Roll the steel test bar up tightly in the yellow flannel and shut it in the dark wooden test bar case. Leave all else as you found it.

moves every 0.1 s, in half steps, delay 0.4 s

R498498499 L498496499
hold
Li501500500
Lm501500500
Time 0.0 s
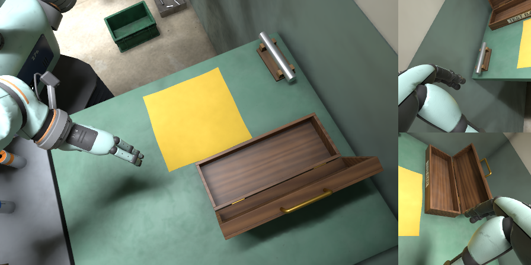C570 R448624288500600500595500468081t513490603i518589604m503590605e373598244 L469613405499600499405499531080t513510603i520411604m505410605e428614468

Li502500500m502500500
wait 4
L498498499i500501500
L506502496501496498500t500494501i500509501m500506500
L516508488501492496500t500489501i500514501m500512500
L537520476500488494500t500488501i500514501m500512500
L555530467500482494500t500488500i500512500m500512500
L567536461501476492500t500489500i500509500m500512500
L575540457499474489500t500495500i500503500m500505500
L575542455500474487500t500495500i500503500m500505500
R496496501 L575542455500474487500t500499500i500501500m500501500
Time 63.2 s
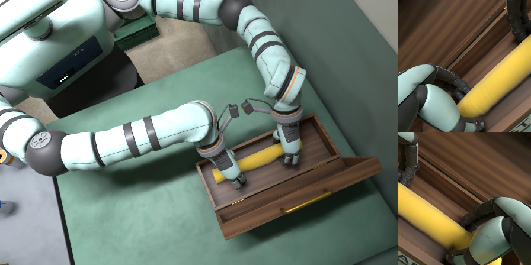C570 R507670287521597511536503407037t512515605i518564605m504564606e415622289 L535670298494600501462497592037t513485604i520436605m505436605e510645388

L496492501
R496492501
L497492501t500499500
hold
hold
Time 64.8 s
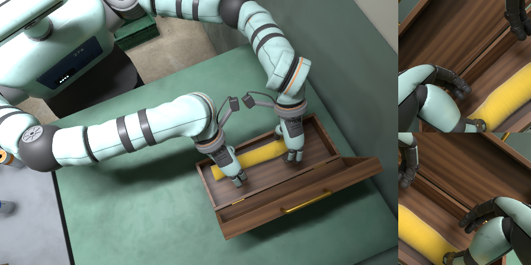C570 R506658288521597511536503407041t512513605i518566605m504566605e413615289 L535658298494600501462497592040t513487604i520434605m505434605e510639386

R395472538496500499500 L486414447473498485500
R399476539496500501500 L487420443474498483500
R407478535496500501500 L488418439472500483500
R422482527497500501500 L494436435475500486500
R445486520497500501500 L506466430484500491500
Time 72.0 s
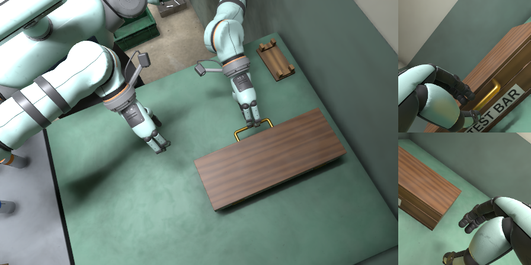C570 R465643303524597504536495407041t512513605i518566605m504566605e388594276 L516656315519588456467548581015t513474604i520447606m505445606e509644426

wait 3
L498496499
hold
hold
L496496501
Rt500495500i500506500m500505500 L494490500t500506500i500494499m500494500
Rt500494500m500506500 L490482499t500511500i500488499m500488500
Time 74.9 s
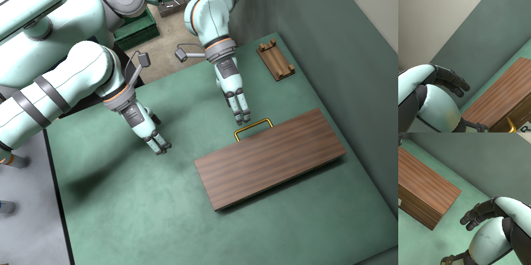C570 R465643303524597504536495407052t512507605i518571605m504572605e389594276 L507638313519588456467548581052t513493604i520428605m505428605e511636418

done
